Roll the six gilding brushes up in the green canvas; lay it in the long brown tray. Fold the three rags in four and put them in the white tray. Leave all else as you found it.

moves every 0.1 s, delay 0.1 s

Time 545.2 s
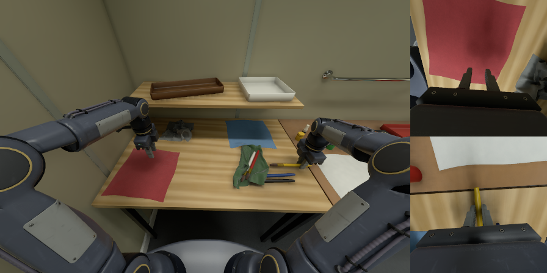C543 R613638345507600500499500400013e584548278 L441620351500600500501500600030e422543276 E500542

hold
R500500499
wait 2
R500499500500500500510
hold
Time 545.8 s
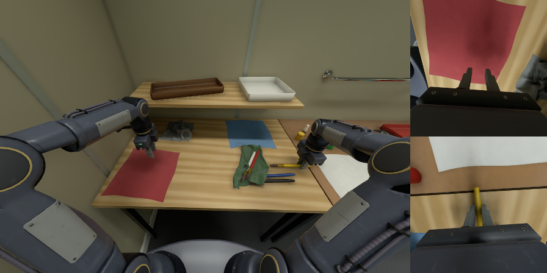C543 R614639345507600500499500400013e584548278 L441620351500600500501500600030e422543276 E500542

hold
hold
hold
hold
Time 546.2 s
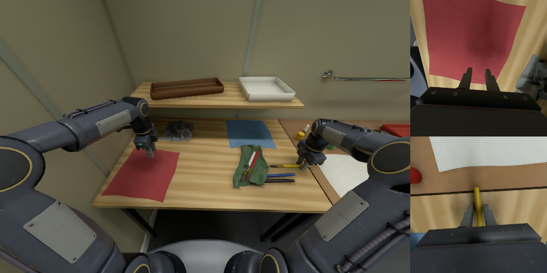C543 R614639345507600500499500400023e584548278 L441620351500600500501500600030e422543276 E500542

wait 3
R499497499500500501500
R499495499500500502500
R500492499500500503500
R500489499500499504500
R498487499500497504500
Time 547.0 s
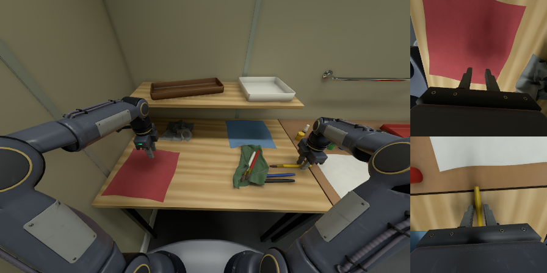C543 R613637345503600500500500400023e585548278 L441620351500600500501500600030e422543276 E500542

R498489499500497503500
hold
hold
hold
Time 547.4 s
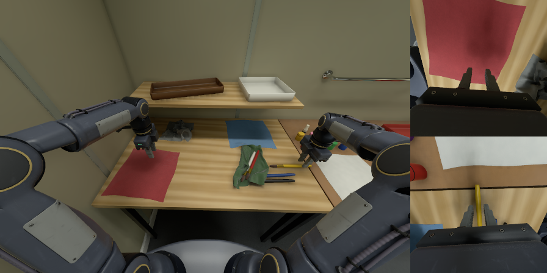C543 R613633345500600500502500400023e585548277 L441620351500600500501500600030e422543277 E500542

R485491502500493500520
R470484505500486500500
R463485507500483500500
R464492506500483500500
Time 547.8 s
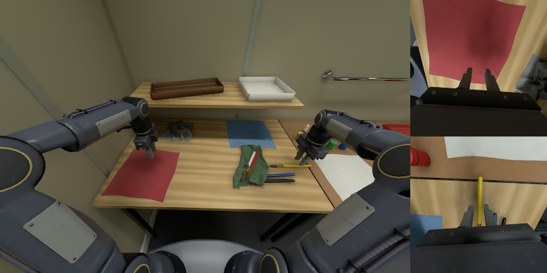C543 R605629347500600500515500401023e583546275 L441620351500600500501500600030e422543276 E500542

R462496507500482500500
R463498508500482500500
R462499508500481500500
R461499508500481500500
